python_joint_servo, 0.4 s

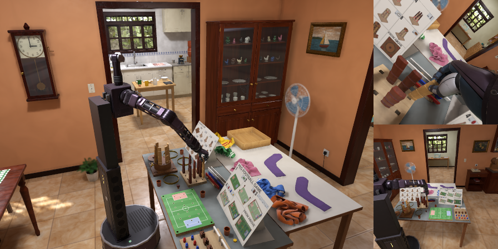R joints 63 65 -120 65 -12 -2 120, 453 -475 189, 0 0 -100, 99 -13 0, 3, tips 15 34 104, 18 51 104, 4 49 102, -9 34 56, -18 33 50. Torso joints 926. Base. Camera -534 -1723 1127, 52 77 -38, 82 -57 -2
arm.servo_j([1.093, 1.141, -2.086, 1.143, -0.217, -0.037, 2.098])
arm.gripper.move(0.003)
arm.move_thumb(0.015, 0.034, 0.104)
arm.move_index(0.018, 0.051, 0.104)
arm.move_middle(0.004, 0.049, 0.102)
arm.move_ring(-0.009, 0.034, 0.056)
arm.move_little(-0.018, 0.033, 0.050)
torso.move(0.926)
base.move(0.000, 0.000, 0.000)

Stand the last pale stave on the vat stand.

arm.servo_j([1.174, 1.194, -2.114, 1.177, -0.270, 0.067, 2.036])
arm.gripper.move(0.000)
arm.move_thumb(0.015, 0.048, 0.098)
arm.move_index(0.018, 0.044, 0.102)
arm.move_middle(0.003, 0.044, 0.100)
arm.move_little(-0.018, 0.033, 0.051)
